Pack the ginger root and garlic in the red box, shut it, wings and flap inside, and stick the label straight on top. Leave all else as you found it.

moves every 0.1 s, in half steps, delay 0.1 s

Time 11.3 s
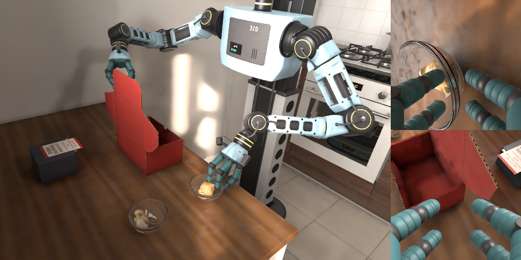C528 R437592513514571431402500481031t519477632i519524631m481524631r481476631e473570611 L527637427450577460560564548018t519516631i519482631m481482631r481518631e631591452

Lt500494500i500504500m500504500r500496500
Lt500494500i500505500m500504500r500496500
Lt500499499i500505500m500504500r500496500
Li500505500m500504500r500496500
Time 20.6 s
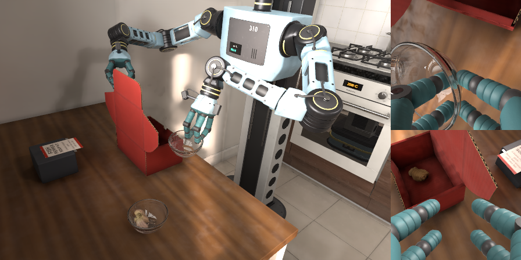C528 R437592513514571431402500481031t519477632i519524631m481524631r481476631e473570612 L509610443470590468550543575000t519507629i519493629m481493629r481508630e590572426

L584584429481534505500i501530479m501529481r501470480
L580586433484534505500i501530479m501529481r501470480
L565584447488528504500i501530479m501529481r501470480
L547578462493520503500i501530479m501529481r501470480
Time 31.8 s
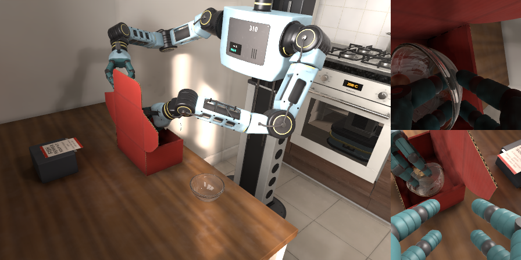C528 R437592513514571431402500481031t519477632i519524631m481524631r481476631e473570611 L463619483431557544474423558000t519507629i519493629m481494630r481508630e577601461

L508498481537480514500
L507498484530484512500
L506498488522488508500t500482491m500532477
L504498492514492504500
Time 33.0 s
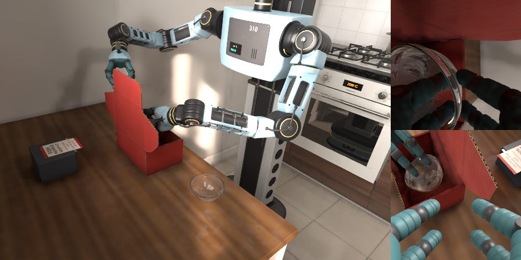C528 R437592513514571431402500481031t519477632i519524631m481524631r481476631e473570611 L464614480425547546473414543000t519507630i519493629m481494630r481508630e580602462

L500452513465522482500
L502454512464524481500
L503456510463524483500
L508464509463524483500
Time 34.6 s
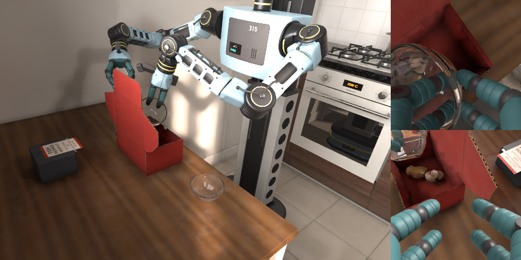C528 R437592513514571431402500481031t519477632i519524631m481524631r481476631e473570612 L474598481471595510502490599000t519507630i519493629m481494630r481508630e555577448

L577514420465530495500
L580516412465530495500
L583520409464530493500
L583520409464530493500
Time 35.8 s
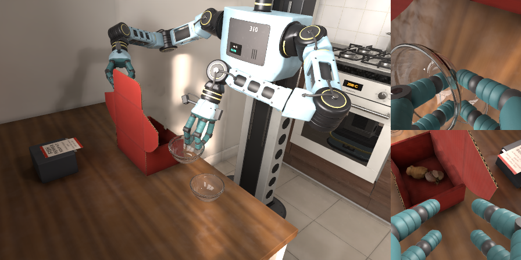C528 R437592513514571431402500481031t519477632i519524631m481524631r481476631e473571611 L507611432470590468552544573000t519507630i519493629m481494630r481508630e595570424

L449552389487522503500
L443552392489520506500
L443550394489520506500
L443550394491522508500e468504505
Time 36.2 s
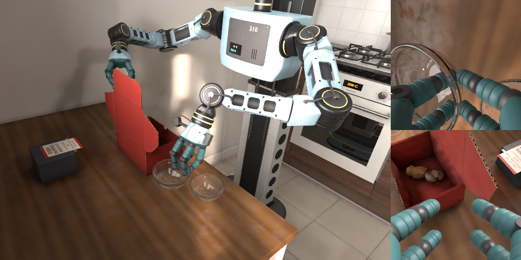C528 R437592512514571431402500481031t519477632i519524631m481524631r481476631e473571611 L499619415465587466560548564000t519507630i519493629m481494630r481508630e595570424

L444552399489522506500e458504508
L455556418491516508500e460508511
L469558443492512506500
L485556471
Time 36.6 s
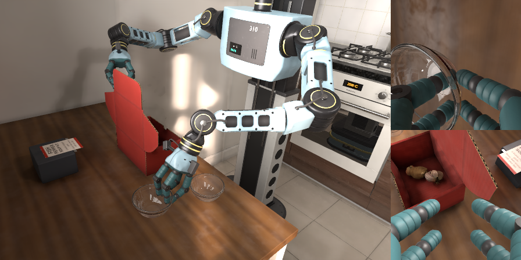C528 R437592512514571431402500481031t519477632i519524631m481524631r481476631e473570612 L489629398459585466565553554000t519507630i519493629m481494630r481508630e588571425

L494550489t499486493i500523487m500525485r500474484
L499532498t500495498i500508497m500509496r500490496
Lt500501500i500499500m500499500r500501500
L501502502t500503500i500497500m500497500r500503500
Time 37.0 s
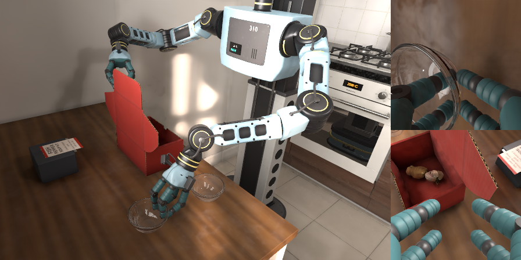C528 R437592513514571431402500481031t519477632i519524631m481524631r481476631e473570612 L488637395457584466566554552000t519508630i519492630m481494631r481509631e585574428

Lt500505500i500496500m500495500r500505500
Lt500514500i500486500m500484499r500513499
Lt499514501m500485500r500513500
Lt499509501i500491501m500489500r500508500
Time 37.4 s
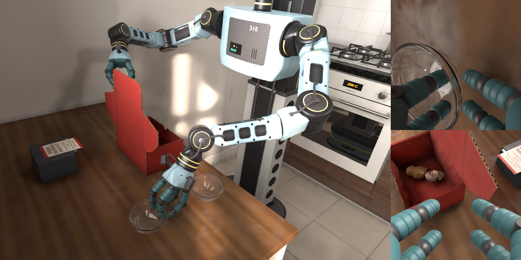C528 R437592513514571431402500481031t519477632i519524631m481524631r481476631e473570612 L488637395457584466566555552023t519520630i519481630m481481631r481520631e585574428

Lm500496500
hold
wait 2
R499498498500498500500 L508478507
R496500495497494500500 L516452513
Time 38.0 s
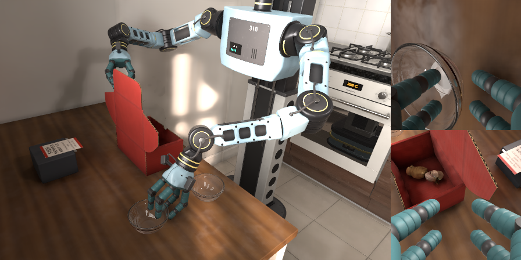C528 R437592513514571431402500481031t519477632i519524631m481524631r481476631e473570612 L488637395457584466566555552030t518523631i519477631m481477631r481523631e585574428

R491500492497490500500 L522426521508502501500
R488500492497488500500 L524414527516504500500
R484500490497486500500 L520418528527506501500
R481500487497484500500 L514428527535508502500
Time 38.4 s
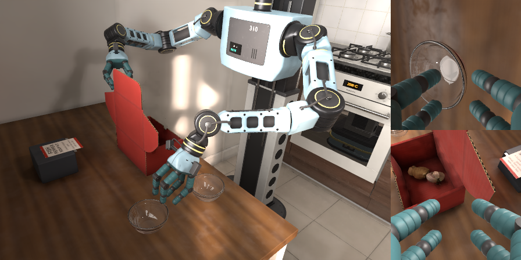C528 R435592511518570431403500475031t519477632i519524631m481524631r481476631e472572608 L491625399456585471566552554030t518523631i519477631m481477631r481523631e590571425

R480500485497480500500 L507438525542510504500
R480500485497480500500 L505442525543512506500
R479500484497480500500 L505444525543512506500
R479500484497480500500 L506444526543512506500
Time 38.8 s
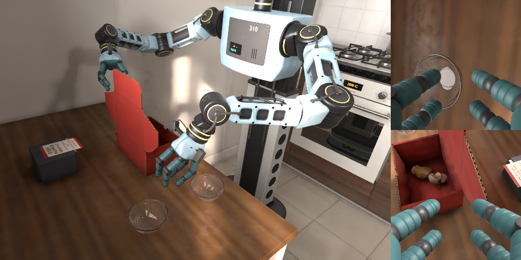C528 R431593509527568432407501464031t519477632i519524631m481524631r481476631e469573601 L492614404453588494568540561030t518523631i519477631m481477631r481523631e593567423

R479500484497480500500 L506442526545510505500
R479500484497480500500 L503444526545510505500
R480500485497480500500 L503444526545512505500e482488497
R480500485497480500500 L504444527543512506500
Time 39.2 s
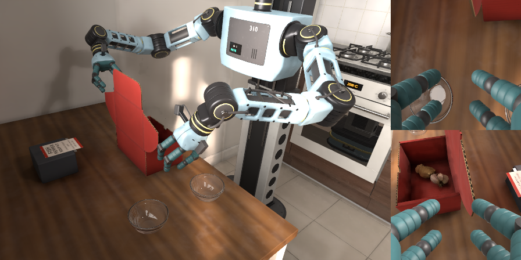C528 R427593505537566435413501451031t519477632i519524631m481524631r481476631e465572589 L493604409451584523571524566030t518523631i519477631m481477631r481523631e592565422

R483500485497482500500 L503444529542512504500
R484498487497484500500 L498448530542512504500
R486500489497486500500 L483462537541510506500
R488500492497488500500 L470476542538510505500
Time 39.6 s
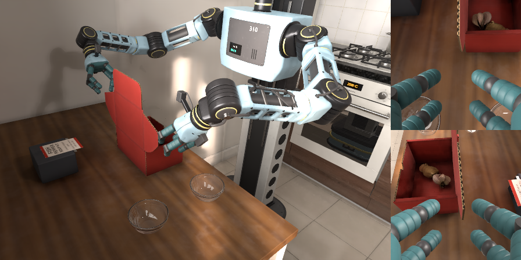C528 R424593503545565438419500442031t519477632i519524631m481524631r481476631e462568579 L492595415451574546575510565030t518523631i519477631m481477631r481523631e588564422

R492500493498490501500 L466490541531508503500
R495498494500492500500 L469496535524506501500
L482500522514502501500
R502498499500498500500
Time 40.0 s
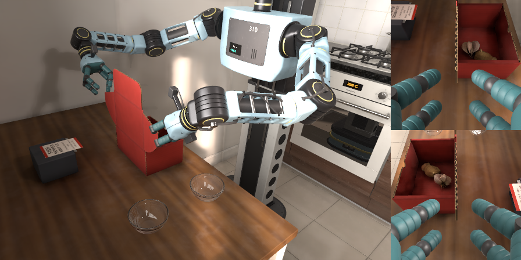C528 R422593502548564440422500437031t519477632i519524631m481524631r481476631e461566575 L487593421452565559578501563030t518523631i519477631m481477631r481523631e582565424

L500500503501500502500
L501498502
hold
R503500500 L501500504
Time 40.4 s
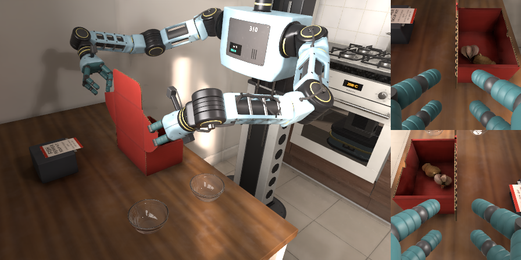C528 R422593501548564440422500437031t519477632i519524631m481524631r481476631e461565574 L486593422452564560578500563030t518523631i519477631m481477631r481523631e581566425

R509510492 L494510512
R517520483 L486520521
R524528475 L480528529
R525530474 L477532532
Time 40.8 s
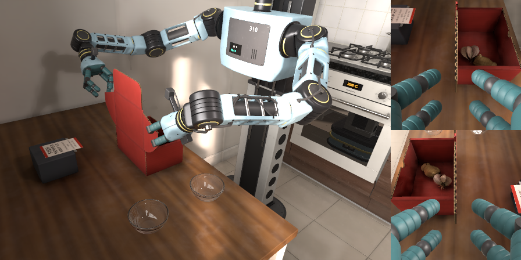C528 R424595500548564440422500437031t519477632i519524631m481524631r481476631e462566574 L485596424452564560578500563030t518523631i519477631m481477631r481523631e580566425

R525530474 L478530533
R522526477 L480526529
R516518485 L488516520
hold
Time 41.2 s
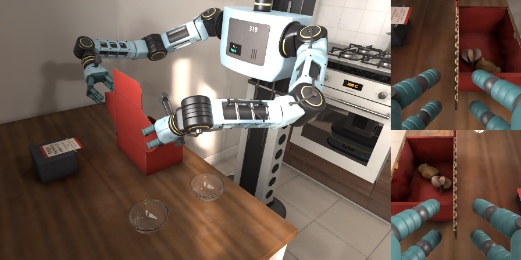C528 R427601495548564441422500437031t519477632i519524631m481524631r481476631e463570573 L480601429452564560578500563030t518523631i519477631m481477631r481523631e577569427

hold
Rt500506500i500494500m500494500r500506500 Lt500495500i500505500m500504500r500496500
hold
Rt500506500i500494500m500494500r500506500 Lt500495500i500505500m500504500r500495500
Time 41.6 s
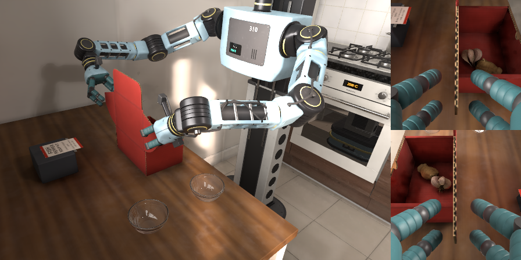C528 R428601494548564440422500437025t519479632i519521632m481521632r481479632e464571572 L480601429452564560578500563025t518521631i519479631m481479631r481521631e577570428

Rt500506500i500494500m500494500r500506500 Lt500495500i500505500m500504500r500496500
Rt500506500i500494500m500494500r500506500 Lt500495500i500505500m500504500r500496500
Rt500506500i500494500m500494500r500506500 Lt500495500i500505500m500504500r500496500
Rt500506500i500494500m500494500r500506500 Lt500495500i500505500m500504500r500496500
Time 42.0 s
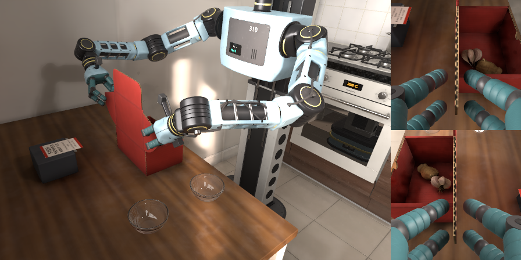C528 R428601494548564440422500437011t519487632i519514632m481514632r481486631e464571572 L480601429452564560578500563013t518515631i519485631m481483631r481516631e577570428

Rt500506500i500494500m500494500r500506500 Lt500495500i500505500m500504500r500496500
Rt500506500i500494500m500494500r500506500 Lt500495500i500505500m500504500r500496500
Rt500505499i500494499m500494499r500506499 Lt500495500i500505500m500504500r500496500
Rt500504497i500495497m500495497r500505497 Lt500495500i500505500m500504500r500496500
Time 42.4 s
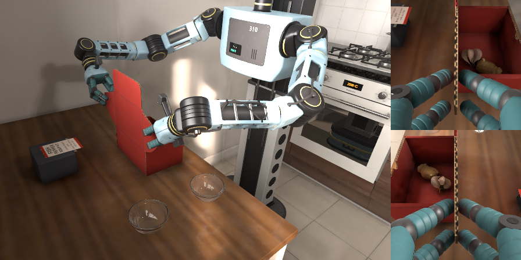C528 R428601494548564440422500437000t519493632i519509632m481509632r481492632e464571572 L480601429452564560578500563002t518509631i519491631m481488631r481512631e577570428

Rt500507496i500490495m500490495r500509495 Lt500500499i500501499m500504500r500496500
Rt500509495i500486493m500487493r500512493 Lt500500499i500501499m500499500r500496500
Lt500497499i500503499m500499500r500499500
Rt500508496i500487494r500511495 Lt500493498i500508497m500505498r500496498
Lt500491497i500513495m500510496r500491496
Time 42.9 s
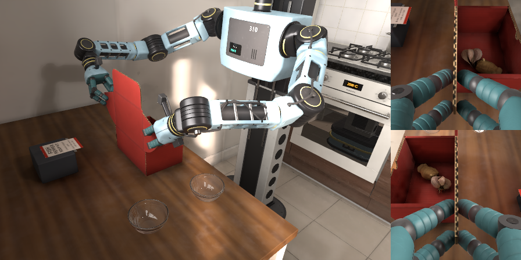C528 R428601494548564440422500437000t519494631i519508631m481507631r481493630e464571572 L480601429452564560578500563000t518506631i519491632m481491630r481507631e577570428

R503498503500502500500 L504500502500498500500t500490496i500516493m500513495r500489495
R507498505500508500500 L507498505500492500500m500511495r500490495
R512498508500518500500 L510498510500482500500
R519498513500528500500 L517498515500472500500
R525498515500536500500e521530580 L521500519500464500500e570510487
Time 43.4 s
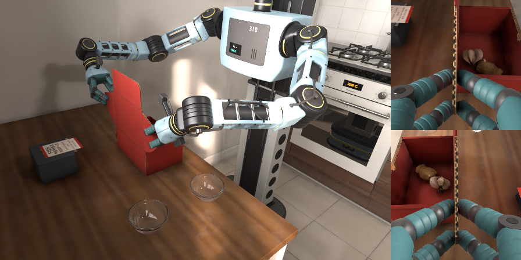C528 R428601495546564439420500441000t519493631i519508631m481507631r481493631e464572576 L480601430449564557575500566000t518506631i519492631m481492630r481506630e580571427

R528498516500542500500 L520500522500458500500
R530498514500544500500 L520500525500456500500
R530498512499546498500 L519500526500454500500
R530498509499544498500 L517500527500456500500
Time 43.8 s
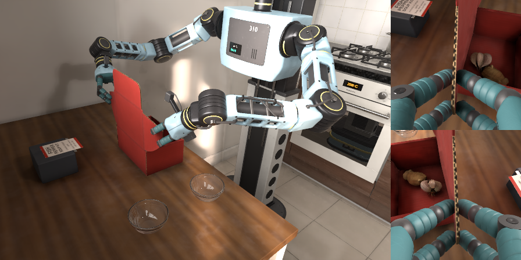C528 R432601497529565430408500461000t519493631i519507631m481508631r481494630e468577591 L483601433437565543557500582000t518506631i519492631m481492630r481506630e593572425

R533500506499544498500 L515500529501456502500
R532500505500544500500 L514500530501456502500
R532500502500546500500 L511500532501454502500
R533498499497546500500 L508500532500454500500
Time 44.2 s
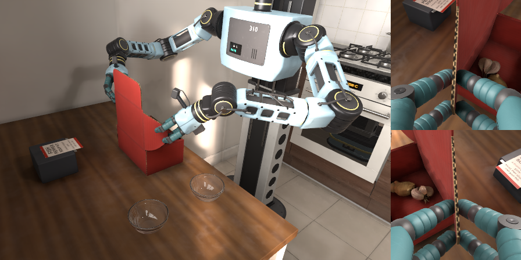C528 R437601498509565425401500488000t519493631i519507631m481508631r481494630e473578603 L486601437428564525533501594000t518506631i519492631m481491630r481506630e602571425

R534500498497544500500 L506502533500456500500
R536500497497544500500 L504502533500456503500
R535500495497544503500 L502502532498454504500
R533502494497544503500 L500502531498454504500e475542523
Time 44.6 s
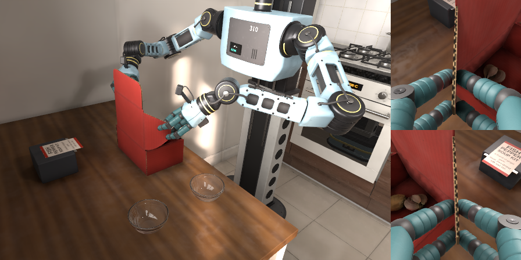C528 R442601498485564425402499519000t519493630i519507631m481508631r481494630e478579611 L487601443423564502503501600000t518506631i519492632m481492630r481506630e604576427

R532502492497544503500 L498502532498454504500e464546529
R531502490497546503500 L495502532498454504500e455548534
R528502487497546503500 L494502531498454504500e447550540
R527502486495546504500 L493502529498454504500e441550545
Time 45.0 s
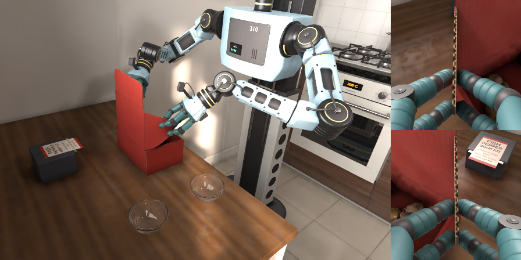C528 R447602497468563429409499541000t519494630i519508631m481508631r481494630e481584609 L487602447423562483480501598000t518506631i519492632m481492630r481506630e599581430

R529504485495546504500 L493504529497454505500e439548549
R530506486494546505500 L492506532496454508500e439546555
R530508486491544508500 L494510533493454511500
R530512489486542511500 L495512532491458515500e454546568
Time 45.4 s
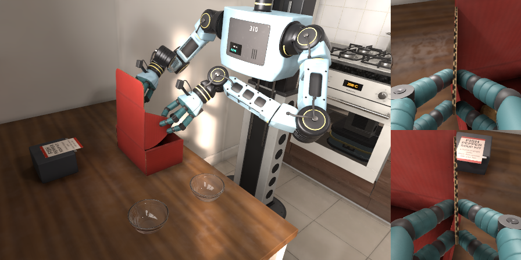C528 R452602495446559440425499567000t519493630i519508631m481508631r481494630e490596598 L485603452430559460451501587000t518506631i519492632m481492630r481506630e588591441

R529518495483536517500 L501518530488464520500m500511495r500492497e480548570
R528524500478528523500 L507524528485474525500e507548569
R526530507474516529500 L513532523478484530500e532544559
R522536511472508533500 L518538519474492534500e550538549
